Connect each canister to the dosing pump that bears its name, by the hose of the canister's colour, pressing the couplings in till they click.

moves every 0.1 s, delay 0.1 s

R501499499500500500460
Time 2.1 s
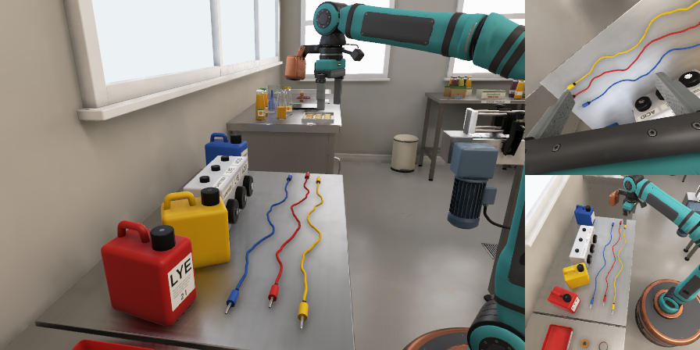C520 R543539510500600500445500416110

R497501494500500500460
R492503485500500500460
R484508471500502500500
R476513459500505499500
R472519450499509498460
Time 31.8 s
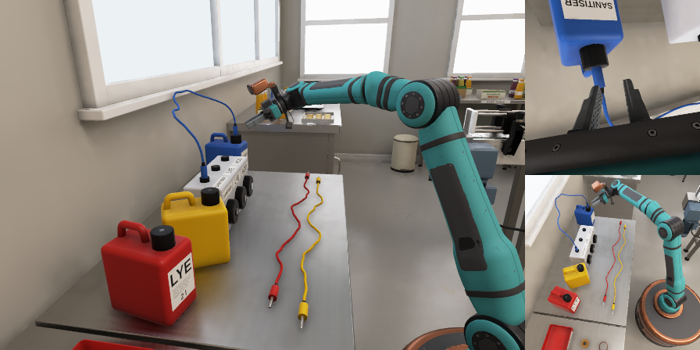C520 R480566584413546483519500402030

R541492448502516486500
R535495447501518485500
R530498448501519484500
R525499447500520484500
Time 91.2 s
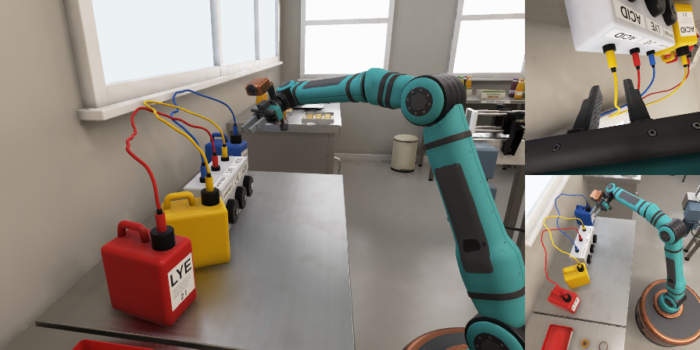C520 R481562548432543440566500425030

hold
hold
hold
hold
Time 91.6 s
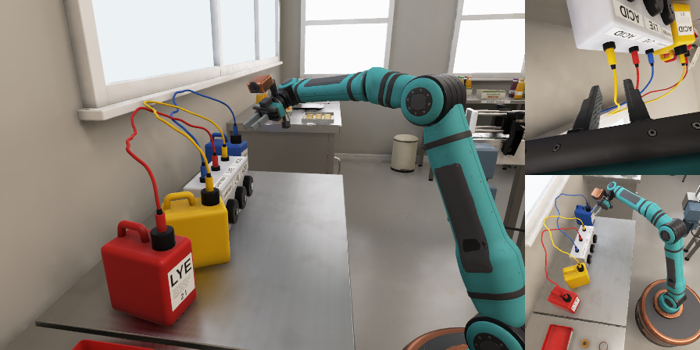C520 R482562548432543440566500425030

hold
hold
hold
hold
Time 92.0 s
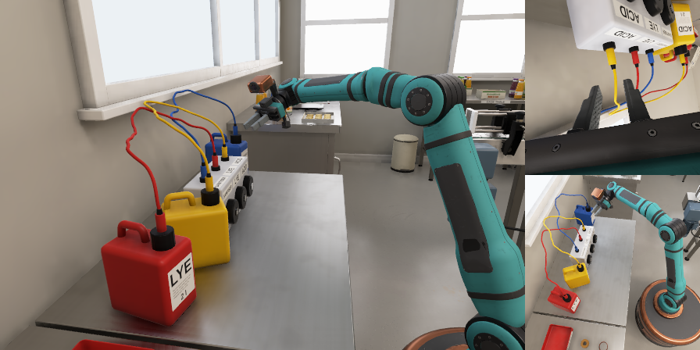C520 R482562548432543440566500425030

hold
hold
hold
hold
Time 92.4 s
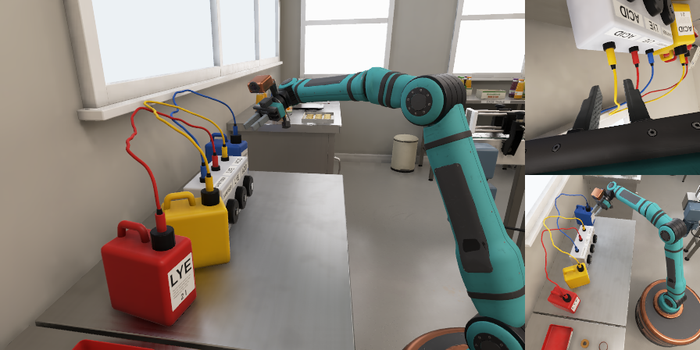C520 R482562548432543440566500425030

done
